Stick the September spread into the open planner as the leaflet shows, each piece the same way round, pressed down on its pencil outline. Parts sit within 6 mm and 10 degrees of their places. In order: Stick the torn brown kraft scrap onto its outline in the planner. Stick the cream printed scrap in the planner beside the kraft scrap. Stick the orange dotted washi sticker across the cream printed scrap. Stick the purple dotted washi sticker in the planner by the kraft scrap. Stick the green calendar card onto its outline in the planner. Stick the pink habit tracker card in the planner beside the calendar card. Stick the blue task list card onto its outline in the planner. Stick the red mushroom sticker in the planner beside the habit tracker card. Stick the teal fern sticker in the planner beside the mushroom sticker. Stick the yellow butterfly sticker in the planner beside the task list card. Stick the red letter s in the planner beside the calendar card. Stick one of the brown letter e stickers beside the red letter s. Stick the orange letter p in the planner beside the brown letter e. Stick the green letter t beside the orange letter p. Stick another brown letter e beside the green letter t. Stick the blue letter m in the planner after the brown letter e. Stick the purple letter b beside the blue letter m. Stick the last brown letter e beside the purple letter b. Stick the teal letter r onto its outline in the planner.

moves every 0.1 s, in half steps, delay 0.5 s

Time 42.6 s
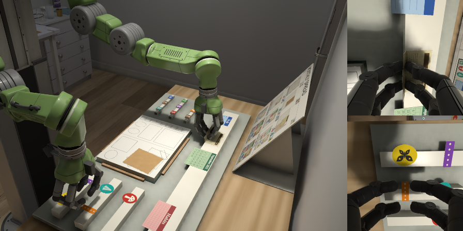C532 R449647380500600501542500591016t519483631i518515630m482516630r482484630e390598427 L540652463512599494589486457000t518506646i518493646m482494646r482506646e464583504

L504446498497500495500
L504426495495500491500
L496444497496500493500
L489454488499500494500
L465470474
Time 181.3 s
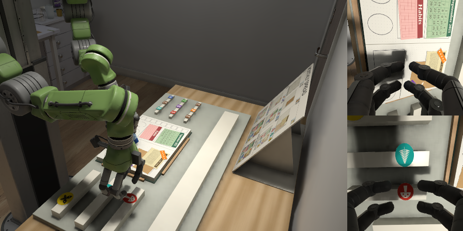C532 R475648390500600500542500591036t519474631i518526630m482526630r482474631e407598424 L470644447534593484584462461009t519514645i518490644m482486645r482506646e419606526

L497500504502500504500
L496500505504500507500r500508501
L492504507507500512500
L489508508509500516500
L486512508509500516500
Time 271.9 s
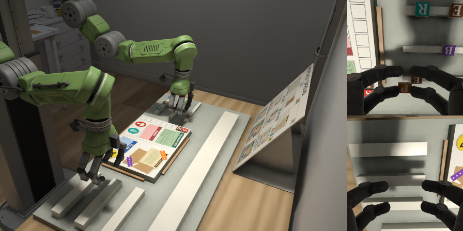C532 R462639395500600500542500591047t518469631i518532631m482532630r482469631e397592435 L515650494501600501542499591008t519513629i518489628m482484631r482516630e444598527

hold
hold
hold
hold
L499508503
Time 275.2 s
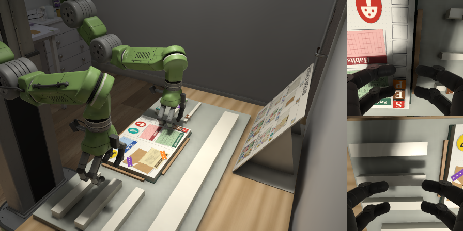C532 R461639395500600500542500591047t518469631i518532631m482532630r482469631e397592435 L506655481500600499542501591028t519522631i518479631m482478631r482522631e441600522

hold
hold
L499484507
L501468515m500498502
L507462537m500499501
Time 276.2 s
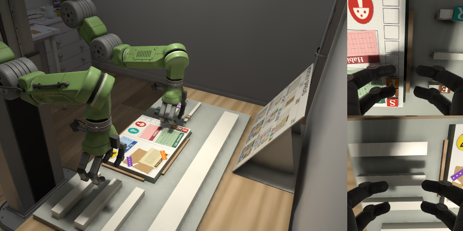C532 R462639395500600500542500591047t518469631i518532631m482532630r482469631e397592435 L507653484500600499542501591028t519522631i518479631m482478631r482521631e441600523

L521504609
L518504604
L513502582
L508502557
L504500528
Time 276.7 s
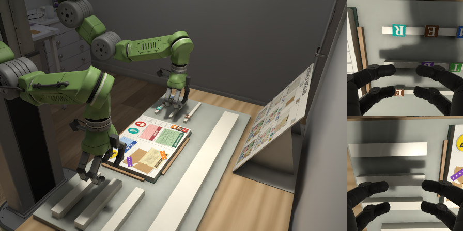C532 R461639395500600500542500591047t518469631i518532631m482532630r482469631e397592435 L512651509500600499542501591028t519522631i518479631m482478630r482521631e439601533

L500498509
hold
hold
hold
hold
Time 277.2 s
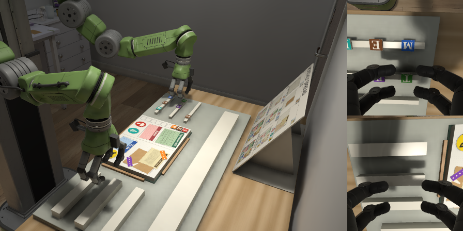C532 R462639395500600500542500591047t518469631i518532631m482532630r482469631e397592435 L516652531500600499542501591028t519522631i518479631m482478630r482521631e440601541

hold
L497500499
hold
L497498499
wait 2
L497514499502500499500
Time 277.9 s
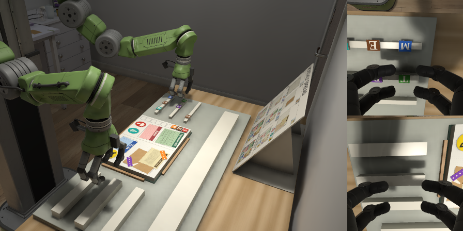C532 R462639395500600500542500591047t518469631i518532631m482532630r482469631e397592435 L516652531500600499542501591028t519522631i518479631m482478630r482521631e440601541

L497528499
L499532498
L499526498
L498514501
L496504502
hold
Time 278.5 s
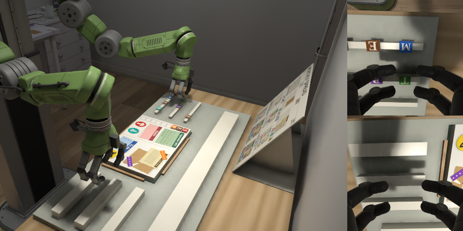C532 R462639395500600500542500591047t518469631i518532631m482532630r482469631e397592435 L515654531500600500542500591028t519522631i518479631m482478630r482521631e440602541

hold
Lt500497500i500503500m500502500r500497500
Lt500495500i500505500m500505500r500495500
Lt500495500
Lt500496500i500505500m500505500r500495500
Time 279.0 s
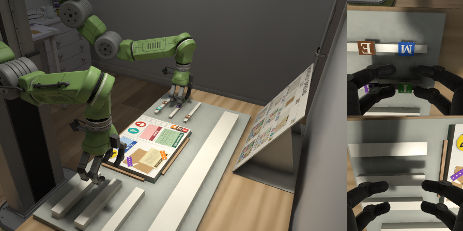C532 R462639395500600500542500591047t518469631i518532631m482532630r482469631e397592435 L516659531500600500542500591028t519522631i518479631m482478630r482521631e439603541

Lt500497500m500505500
Lr500499500
Lt500502499i500501499m500501499r500498499
Lt500500499i500504498m500504498r500495498
L498492501t500500498r500494497
L497484499i500504498m500504498
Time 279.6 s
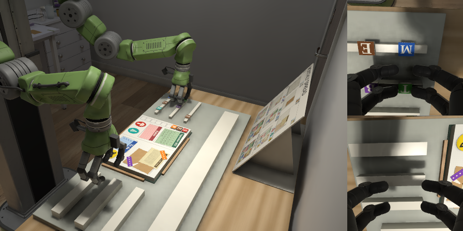C532 R462639395500600500542500591047t518469631i518532631m482532630r482469631e397592435 L516659531500600500542500591019t519518631i518483631m482482630r482517631e439603541

L497468495
L493460488
L489464472
L483476452
L476488427
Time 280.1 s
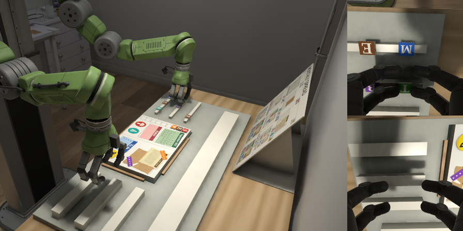C532 R462639395500600500542500591047t518469631i518532631m482532630r482469631e397592435 L516658531500600500542500591012t519516629i518488629m482484630r482516631e439603541

L471496409
L467500402
L467498402
L465498403
L466500405
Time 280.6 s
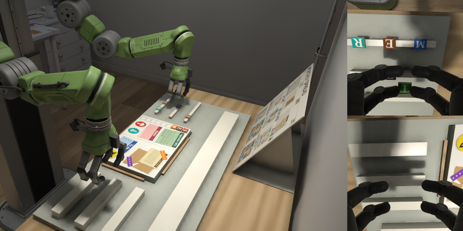C532 R461639395500600500542500591047t518469631i518532631m482532630r482469631e397592435 L513650523500600500542500591010t519516629i518490628m482484630r482516631e439602539

L468500408
L471502418
L478508443
L487514468
L495508487
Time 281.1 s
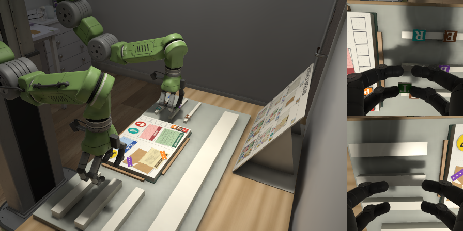C532 R462639395500600500542500591047t518469631i518532631m482532630r482469631e397592435 L505650497500600501542499591010t519516629i518490628m482484630r482516631e437602530

hold
hold
hold
hold
hold
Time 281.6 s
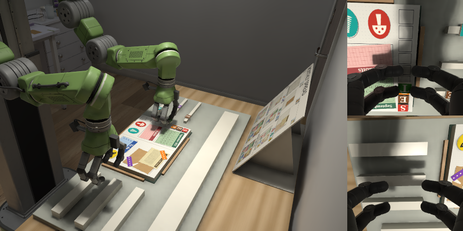C532 R461639395500600500542500591047t518469631i518532631m482532630r482469631e397592435 L500652480500600501542499591010t519516629i518490628m482484630r482516631e437601523

L499500503
hold
L499498503
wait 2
L498510501500502500500
L498520501
L497524504
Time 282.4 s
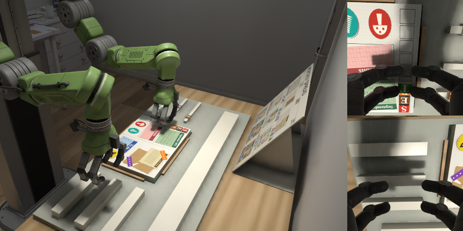C532 R461639395500600500542500591047t518469631i518532631m482532630r482469631e397592435 L500653480500600500542500591010t519516629i518490628m482484630r482516631e436602523

L497520504
L498512501
hold
hold
hold
Li500499500m500504498r500496498
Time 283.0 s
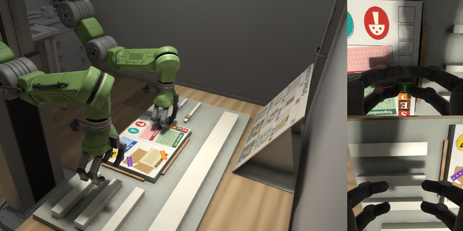C532 R461639395500600500542500591047t518469631i518532631m482532630r482469631e397592435 L500656480500600500543500590010t519516629i518490628m482484630r482516631e436602523

Lt500503501i500495501m500500499r500500499
Lt500505502i500490502m500496500r500504500
Lt500506502i500489502m500494501r500505501
Li500492502m500494502r500506502
Lm500496501
Lm500497501r500502501
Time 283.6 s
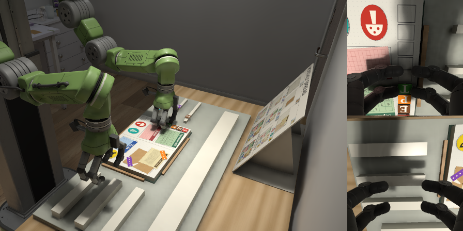C532 R461639395500600500542500591047t518469631i518532631m482532630r482469631e397592435 L500657481500600500543500590010t519516628i518490628m482484630r482516630e436603524

Li500498501
L499498503i500498501m500498501
L499492503
L498486501i500498501
L498484501i500499500m500501500
L503488510i500501500m500501500
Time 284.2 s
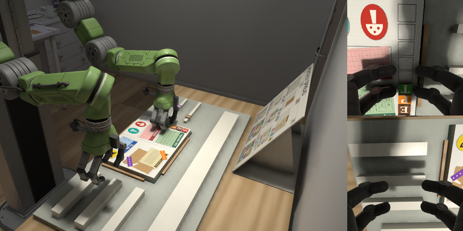C532 R461639395500600500542500591047t518469631i518532631m482532630r482469631e397592435 L500658480500600500543500590026t519522630i518479630m482479630r482522630e436603524

L509492525
L510500526
L506508515
L500512504
L498512501
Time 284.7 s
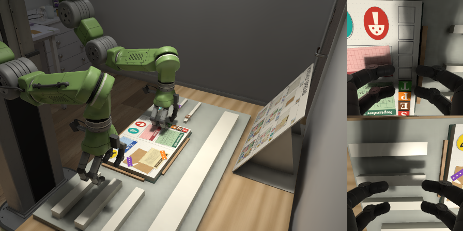C532 R462639395500600500542500591047t518469631i518532631m482532630r482469631e397592435 L500655481500600500543500590029t519522631i518477631m482477631r482522631e436602524

L498508501
hold
hold
hold
L501488506
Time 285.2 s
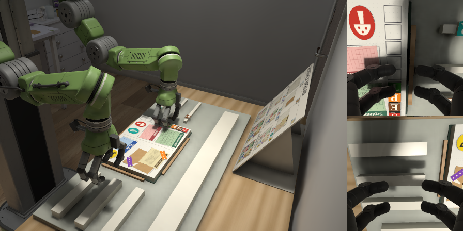C532 R462639395500600500542500591047t518469631i518532631m482532630r482469631e397592435 L502657484500600500543500590028t519522631i518478631m482478630r482522631e437603525

L506472511m500498502
L520466521m500499501
L537472534
L555486550
L564498559m500501500
L556504552
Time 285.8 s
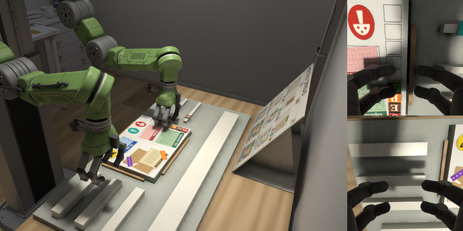C532 R461639395500600500542500591047t518469631i518532631m482532630r482469631e397592435 L502656485500600500543500590028t519522631i518478631m482478630r482522631e437603525

L540502535
L517500518
L504498507
hold
hold
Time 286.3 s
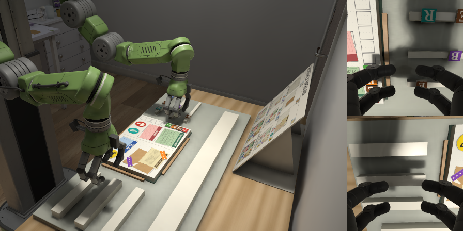C532 R461639395500600500542500591047t518469631i518532631m482532630r482469631e397592435 L513651495500600500543500590028t519522631i518478631m482478631r482522631e444599527

hold
hold
L497512499
L497526499500498500500
L497532499
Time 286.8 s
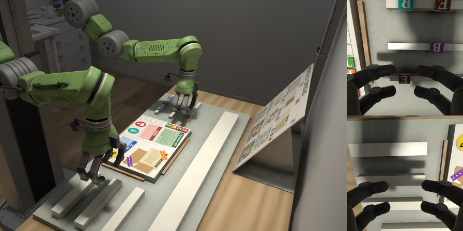C532 R461639395500600500542500591047t518469631i518532631m482532630r482469631e397592435 L519652500500600500543500590028t519522631i518478631m482478631r482522631e447598528

L498526501
L498514501499500498500
hold
hold
hold
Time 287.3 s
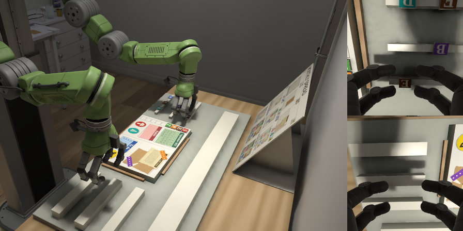C532 R462639395500600500542500591047t518469631i518532631m482532630r482469631e397592435 L519656499500600500542500591028t519522631i518478631m482478631r482522631e447598528

Lt500495500i500505500m500506500r500494500
hold
Li500505500
Lt500497500i500505500m500504500r500495500
Li500503500r500499500
Lt500497500m500501499
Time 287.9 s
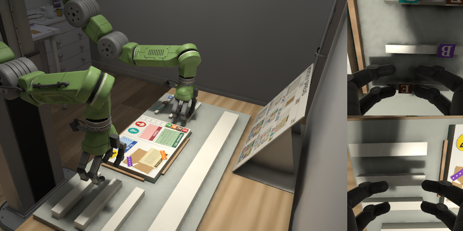C532 R461639395500600500542500591047t518469631i518532631m482532630r482469631e397592435 L519659499500600500542500591028t519522631i518478631m482478631r482522631e447599528

Lt500501499i500502498m500504498r500496498
Lt500500498i500505497m500506496r500493496
L498492501m500506497
L498484501t500499499
L496470500
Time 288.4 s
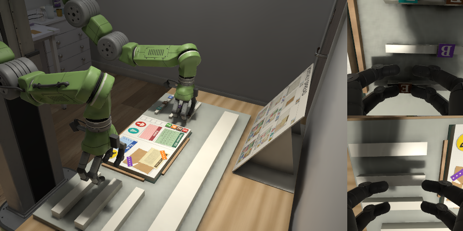C532 R462639395500600500542500591047t518469631i518532631m482532630r482469631e397592435 L519659499500600500542500591015t519516631i518485631m482484632r482517632e447599528

L490460494
L475464484
L459474475
L440488462
L426496452
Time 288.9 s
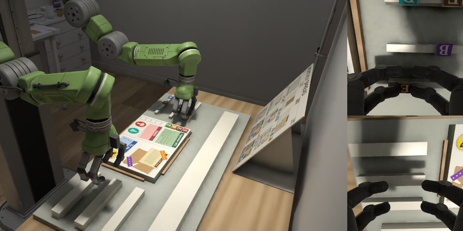C532 R462639395500600500542500591047t518469631i518532631m482532630r482469631e397592435 L518656499500600500542500591009t519516629i518490628m482484631r482517631e447599528

L422502449
L428504452
L448510467499500503500
L471514484
L487510493
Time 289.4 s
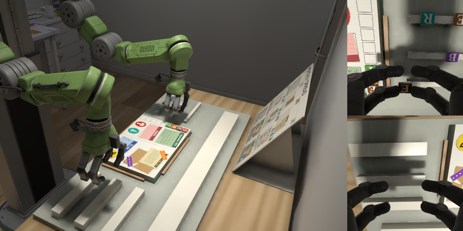C532 R462639395500600500542500591047t518469631i518532631m482532630r482469631e397592435 L508650492501600500542500591009t519515629i518490628m482484631r482517631e441600527

hold
hold
hold
L499508503
L499520503
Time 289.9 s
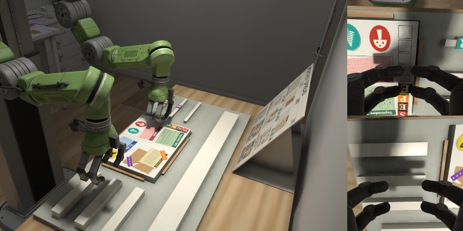C532 R461639395500600500542500591047t518469631i518532631m482532630r482469631e397592435 L495652483500600500542500591009t519515629i518490628m482484631r482517631e432603526

L501524502
L500522500
L498512501
hold
hold
hold
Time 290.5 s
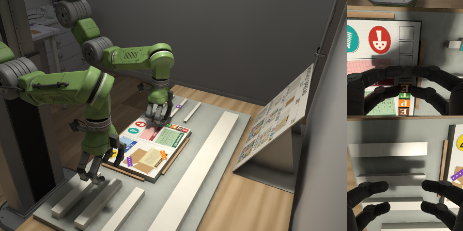C532 R461639395500600500542500591047t518469631i518532631m482532630r482469631e397592435 L495655483500600500542500591009t519515629i518490628m482484631r482517631e432604526

Lt500501500i500499500m500505498r500494498
Lt500503501i500494501m500501499r500499499
Lt500506501i500490502m500496500r500503500
Lt500506501i500489502m500494500r500505500
Lt500504501m500493501r500506501
hold
Lm500496501r500503501
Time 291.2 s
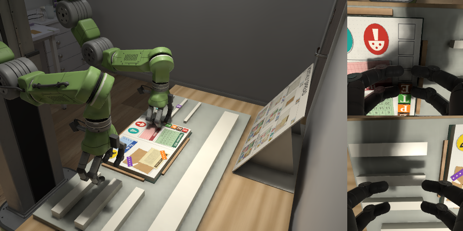C532 R461639395500600500542500591047t518469631i518532631m482532630r482469631e397592435 L495657483500600500542500591010t519516629i518490628m482484630r482517630e432605526

Lm500497501
L498498501
L498492501m500498501
L499486503
L501484502m500501500r500499500
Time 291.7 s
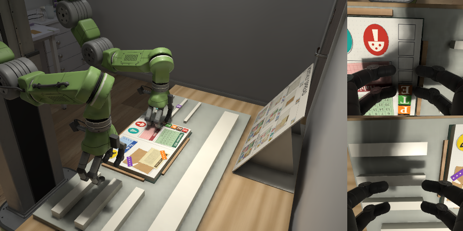C532 R461639395500600500542500591047t518469631i518532631m482532630r482469631e397592435 L495658483500600500542500591027t519522630i518479630m482479630r482522630e432605526

L503488510
L511492524
L512500526
L506506515
L498512505
L498512501
